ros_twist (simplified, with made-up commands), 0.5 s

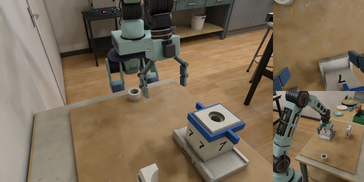R 573 -51 950, 21 3 -98, -9 100 1, 138. Base. Camera 1015 -287 1308, -78 23 -58, 31 95 -4

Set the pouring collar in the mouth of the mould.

twist: {linear: {x: -0.192, y: -0.074, z: -0.086}, angular: {x: -0.01, y: 0.00, z: 0.03}}
gripper: {position: 0.138}
cmd_vel: {linear: {x: 0.000, y: 0.000}, angular: {z: 0.000}}
